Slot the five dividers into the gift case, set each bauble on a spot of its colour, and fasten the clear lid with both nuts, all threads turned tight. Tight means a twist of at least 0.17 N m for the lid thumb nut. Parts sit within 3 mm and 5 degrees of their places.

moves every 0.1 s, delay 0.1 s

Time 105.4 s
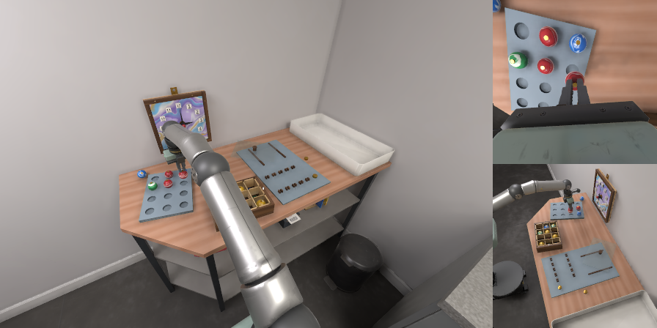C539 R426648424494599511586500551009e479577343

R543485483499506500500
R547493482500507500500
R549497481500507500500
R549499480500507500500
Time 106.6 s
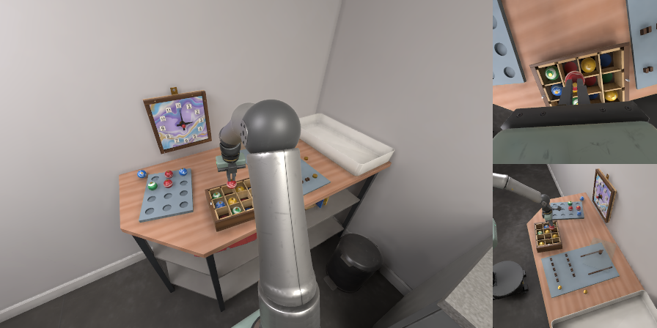C539 R489645399497599512598501521009e512539318

R529509488500504499500
R517511493499502499500
R507507497499501500500
hold
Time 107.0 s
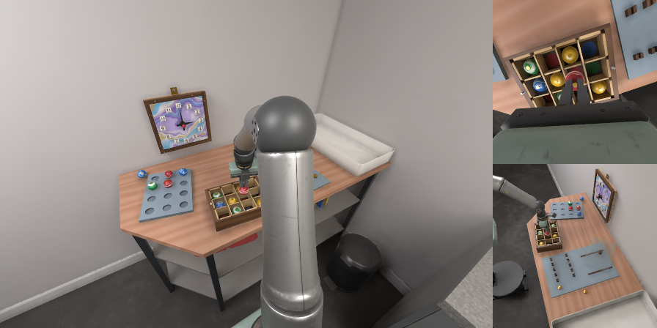C539 R498648395498599512599500517009e515537316

hold
hold
R500508500
R500517500
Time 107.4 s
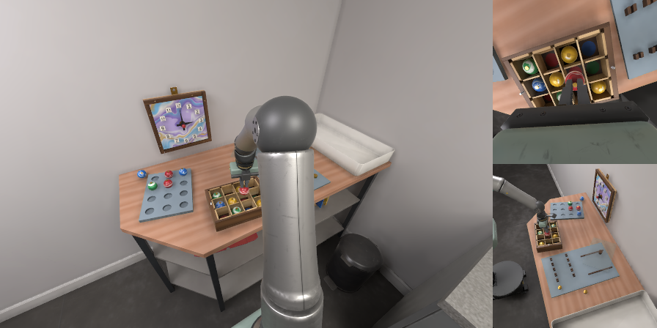C539 R498651395498599512599500517009e514538317

R500525500
R500527500
R500523500
R500516500
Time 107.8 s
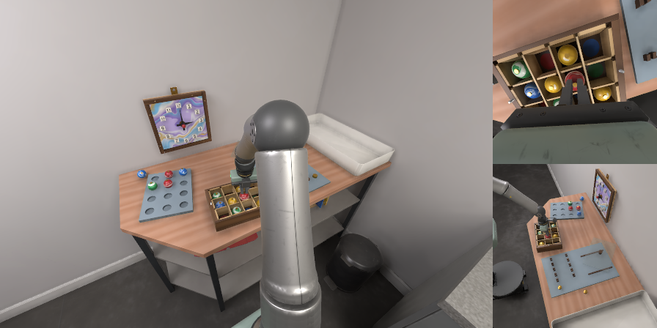C539 R498660395498599512599500517009e514542322

R500508500
R500502500500500500510
hold
hold
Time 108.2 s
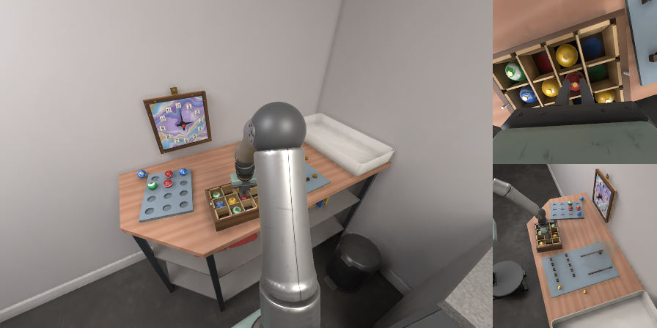C539 R498662395498599512599500517019e513542324

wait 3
R500492501
R497484501
R487482503501498500500
R476485507501496500500
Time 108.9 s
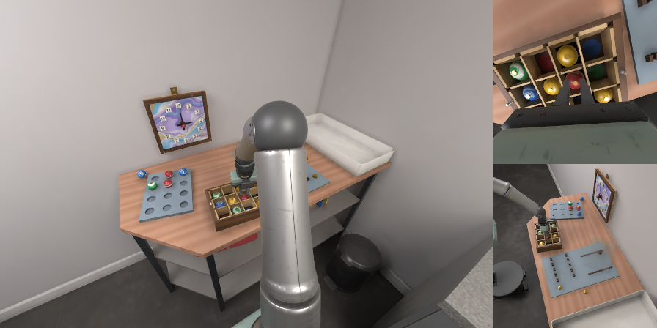C539 R495657396497599512598500518019e513541321

R464489511501495500500
R455493513502494500500
R450497513502493500500
R450499513502492501500
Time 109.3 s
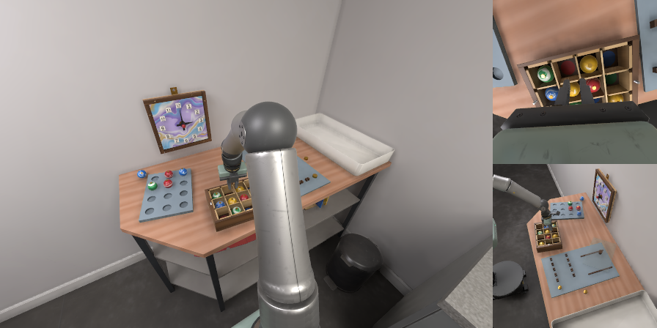C539 R480654400497599514597500526019e506543324

R450500514502493501500
R450500514502493501500
R450500515502493501500
R451500514502493501500
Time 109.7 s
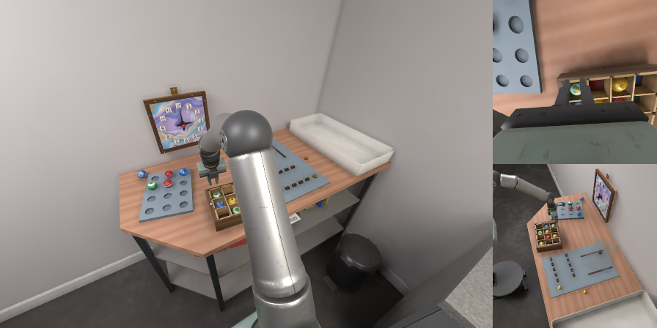C539 R458653407494599516593500536019e496550329

R449500514502493501500
R449500514502493501500
R450500514502493501500
R451500514502492501500
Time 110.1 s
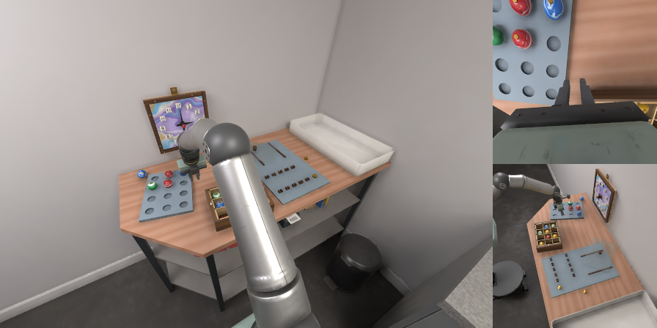C539 R432653414491598518588500547019e485561335

R450501514502492501500
R450501514502493501500
R452502512502494502500
R457504512502494502500
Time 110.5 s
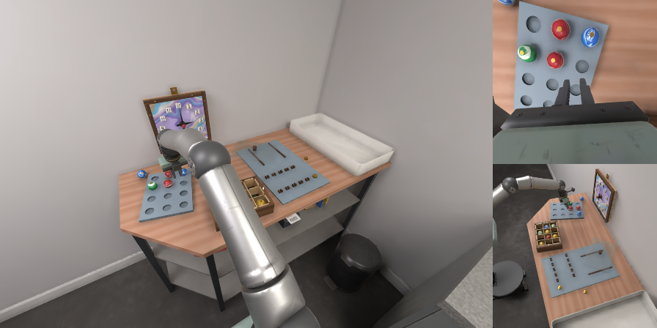C539 R413654419488598518583500556019e474577340

R469507509501495501500
R482509506
R492508503501499501500
R498508501
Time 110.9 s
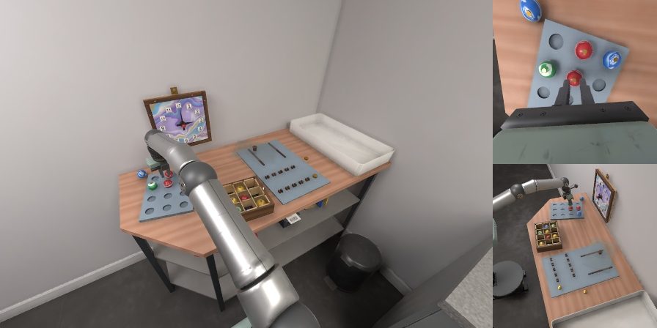C539 R402657422486597519580500561019e467591342

R500505500
hold
hold
hold
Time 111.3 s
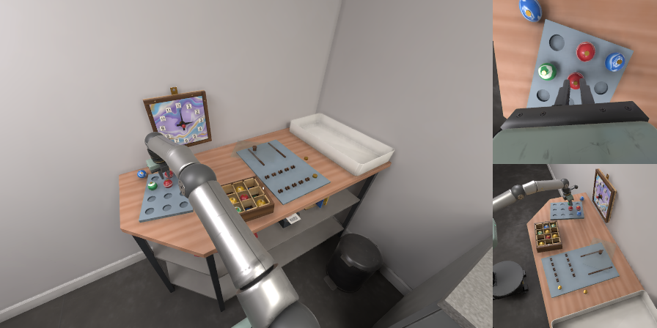C539 R401659422485597519579500561019e467591342

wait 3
R500505501
R500511501
R499512501
R500510501
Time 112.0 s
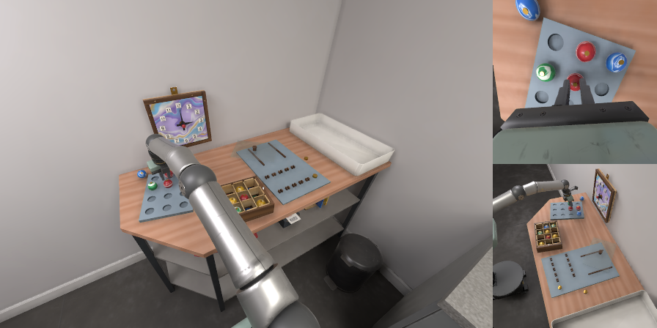C539 R401662423485597519579500561019e467593342

R500505500
hold
hold
R500500500500500500489
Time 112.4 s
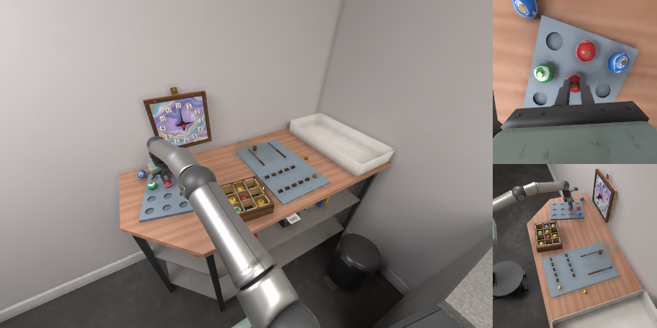C539 R401664423485597519579500561019e467593342

hold
hold
hold
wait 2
R500491500
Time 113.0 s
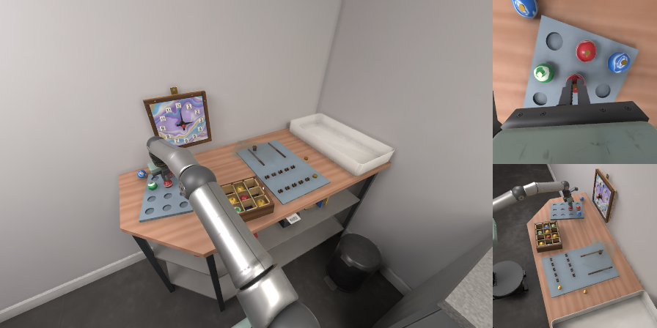C539 R401663423485597519579500561009e467593342

R501480500
R505469497
R511464493500501500500
R520466487500502500500
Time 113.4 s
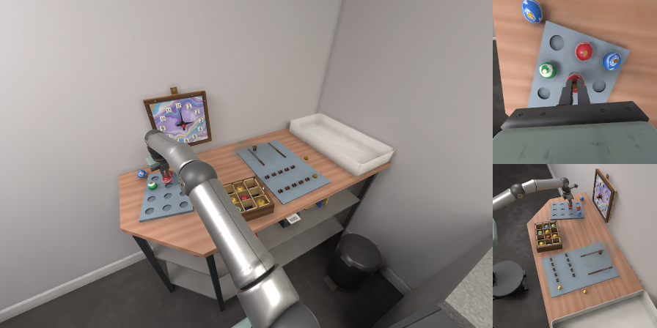C539 R405650421485597520580500560009e469584340

R528474481500503499500
R535483476500504500500
R540490473499504500500
R542496472499504500500e531458480
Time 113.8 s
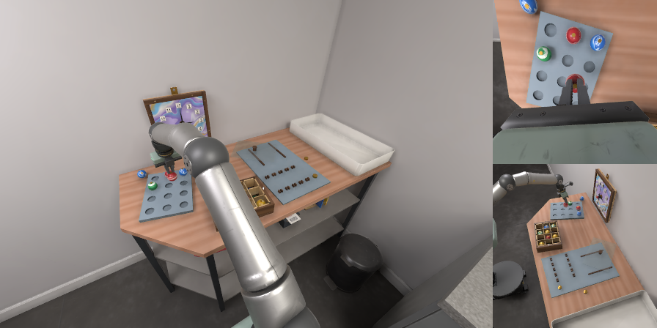C539 R418643411486597520583500556009e481561332

R542500472499504500500
R542501472500504499500
R542500472500504499500
R542500472499504500500
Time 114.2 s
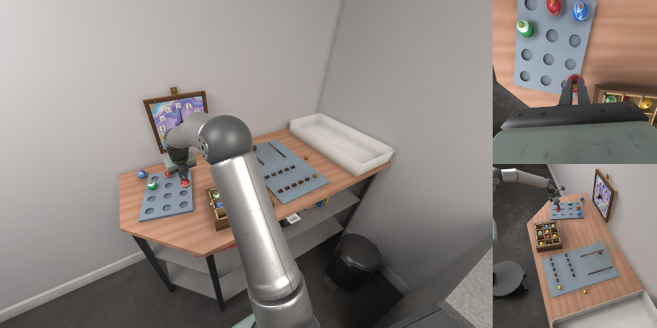C539 R437643399487597522586500551009e493545322

R542500472499504500500
R541500472499504499500
R542500472499504499500
R542501473500504500500
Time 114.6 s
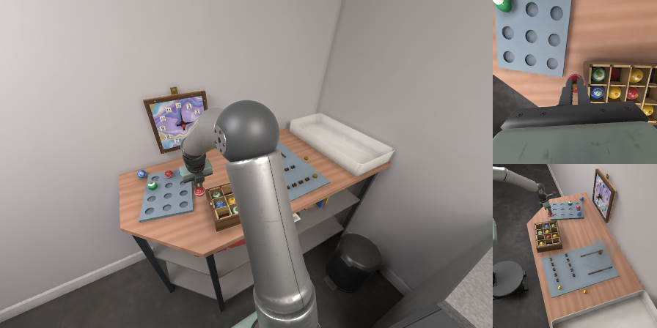C539 R455643386489597522589500545009e502536310

R542502473500504500500
R539504474499504499500
R535507477499504499500
R524510483
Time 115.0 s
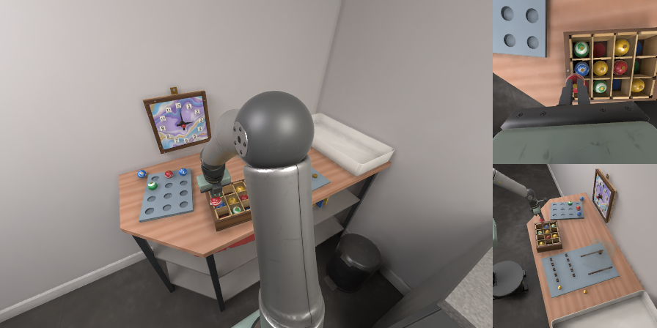C539 R472645375490597522592500540009e509530300

R514510491500501500500
R506506497
hold
hold
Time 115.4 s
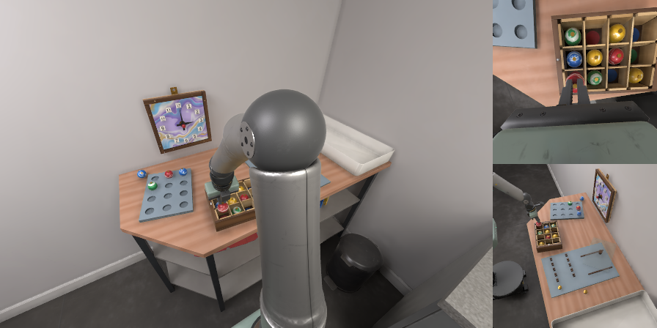C539 R476648373491597522592500539009e510530299

hold
R500508500
R500517500
R500525500
R500528499
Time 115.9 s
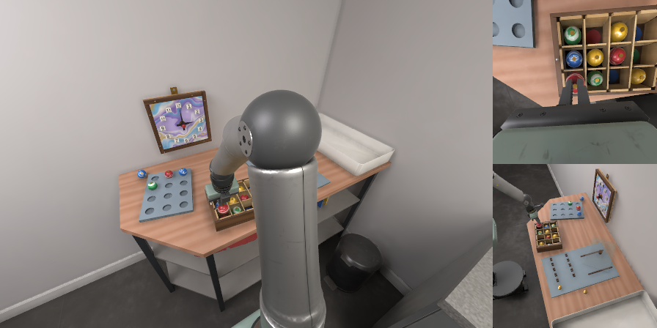C539 R476653373491597522592500539009e509532303

R499523500
R500515500
R500508500
R500503500500500500510
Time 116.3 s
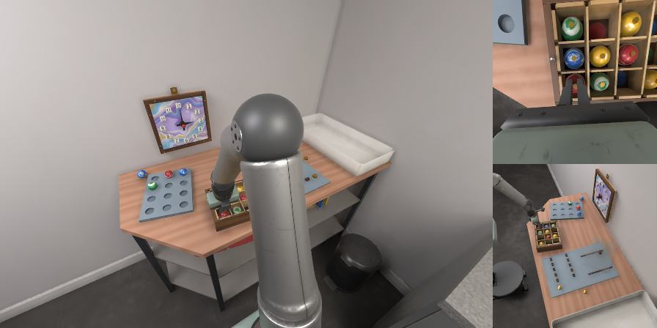C539 R476661372491597522592500539009e506534308

R500500500
hold
hold
hold
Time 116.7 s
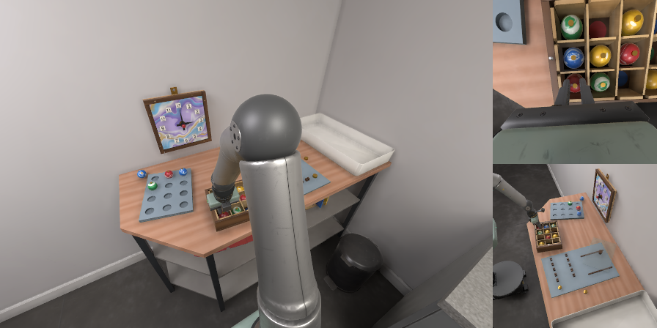C539 R476662372491597522592500539019e506534308

hold
R499492500
R497484502
R488483506500499500500
R476486512501498501500
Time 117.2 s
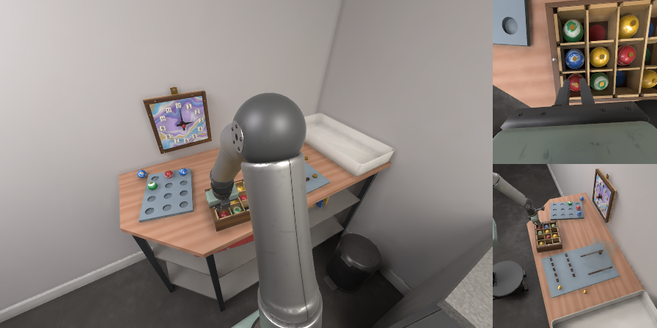C539 R472656374490597522592500540019e507533306

R464490517502496501500
R457493521502495501500
R453497523501495501500
R452499523502495501500
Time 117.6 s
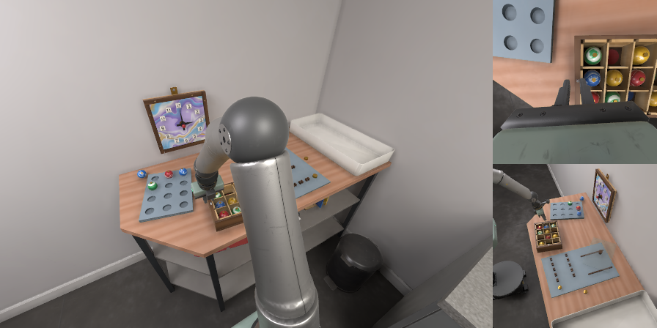C539 R453653384487596524589500546019e500537311

R452500523502495501500
R452500523502495501500
R452500523502495501500
R452500523502495502500
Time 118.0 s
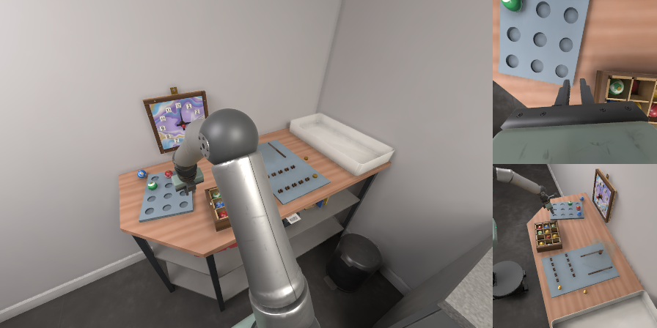C539 R432653394484595525585500553019e490545320

R452500523502495502500
R453500523503495501500
R453499523503495501500
R452500523502495502500
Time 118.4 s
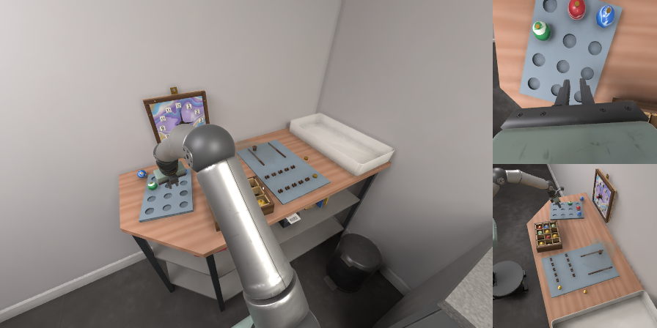C539 R411653405481594527581500559019e479557327

R453500523502495502500
R452501523502495502500
R454502522502495502500
R458503521502495502500
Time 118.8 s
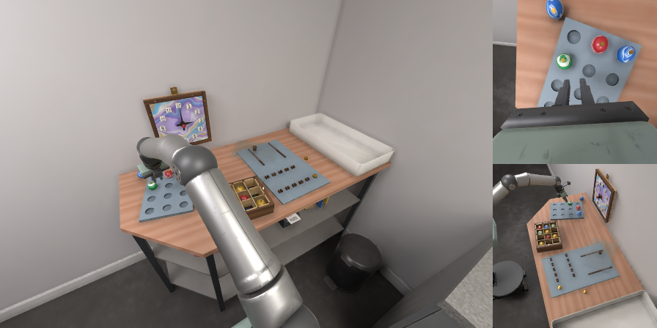C539 R393654413477594527576500565019e468576335

R470505515
R482508509501498501500
R492508505
R497509502
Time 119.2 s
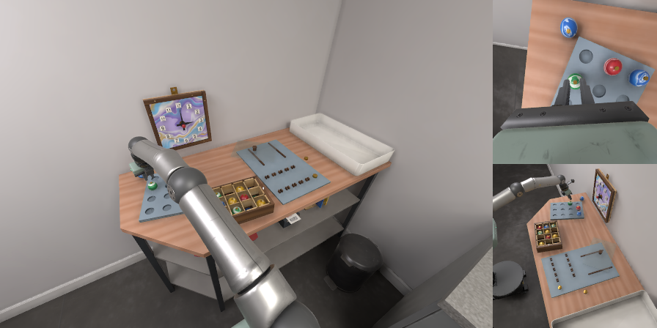C539 R384657418475593527574500567019e461592337

R499505501
hold
hold
hold
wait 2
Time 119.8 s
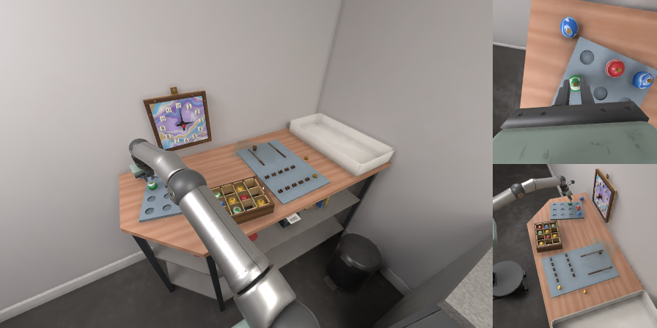C539 R383658418475593527574500567019e461592338

hold
R500506500
R500511501
R499512501
R499509501
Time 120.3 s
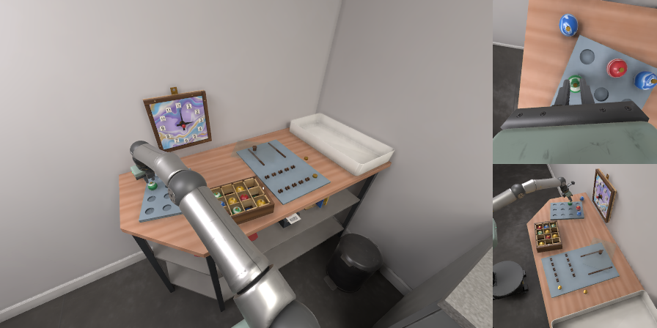C539 R383662418475593527574500567019e461594338

R500505500
hold
hold
R500501500500500500489
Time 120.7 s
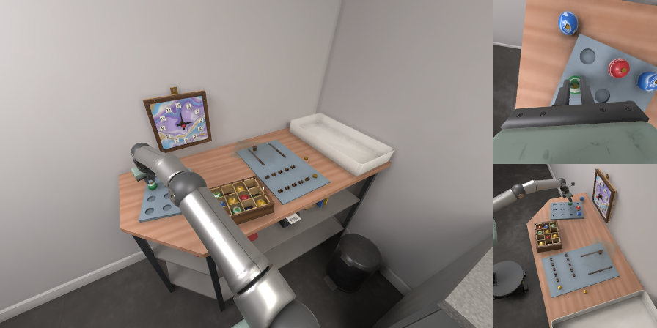C539 R383663418475593527574500567019e461595338

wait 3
R500500500500500500497
hold
hold
R500490500
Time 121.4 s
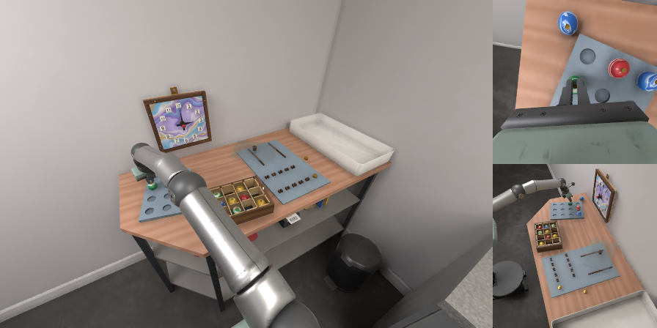C539 R383663418475593527574500567008e461595338

R501479500
R507468499500501500500
R514463498500502500500
R526466497500504500500
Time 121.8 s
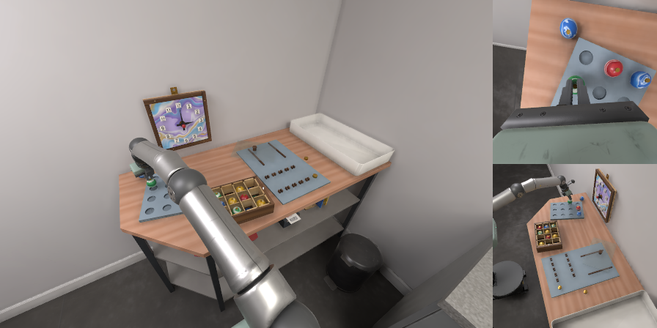C539 R385653418475593528575500567008e464586337

R536474496500506500500
R545484495500507500500
R549491493500507500500e532456490
R551496493500508500500e531463490
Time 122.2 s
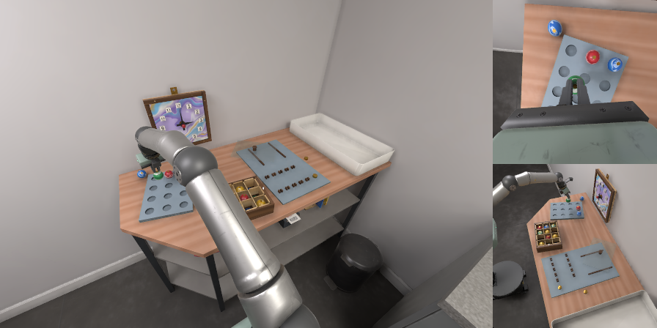C539 R402643416477593530580500560008e476565332

R551499493499508500500e528468489
R551501493499508499500
R552500494500508499500
R552500493500507500500
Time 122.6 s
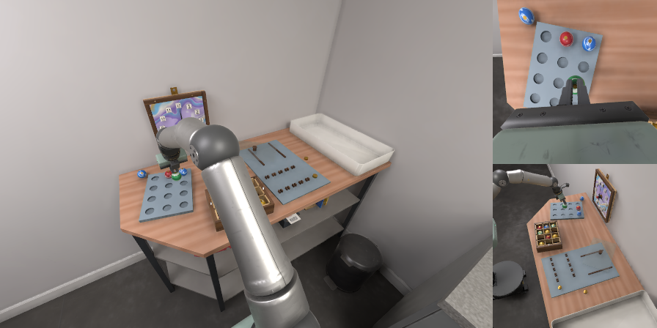C539 R425643413481593533587500549008e488552326

R552500494500507500500
R551500494499508499500
R550500493499508499500
R552500493500508500500
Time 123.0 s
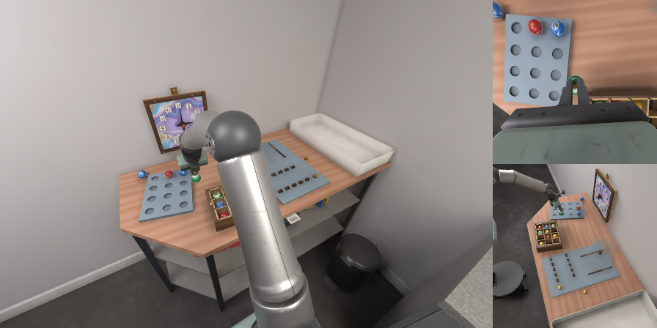C539 R448643410485593534592500539008e497543321

R552500494500508500500
R551500494500508500500
R551500494500507500500
R552500494500507500500
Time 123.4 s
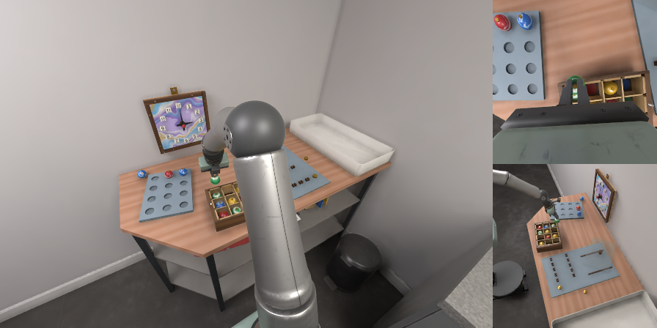C539 R473643406490593537596500526008e506538315

R552500493499508500500
R551500493499508499500
R551501494500508499500
R548504494500507500500
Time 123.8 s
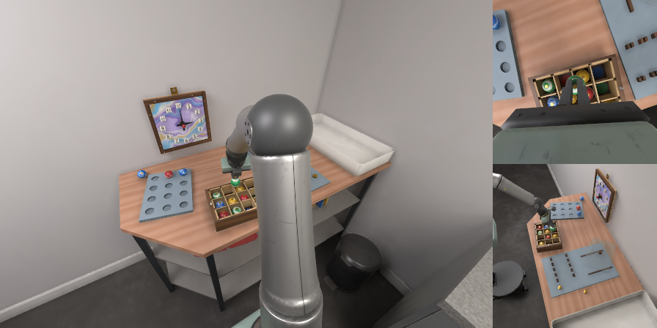C539 R496643403494593537599500514008e514534311

R544507494500507500500
R531510496500505500500
R517511498500503500500
R507507499
